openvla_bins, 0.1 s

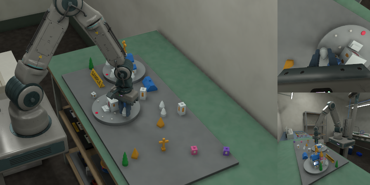R -59 84 1805, 0 79 61, -84 -33 43, 23. Base. Camera 2052, 0 -79 -61

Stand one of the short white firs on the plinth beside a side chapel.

128 130 130 128 128 128 0 128 128 128
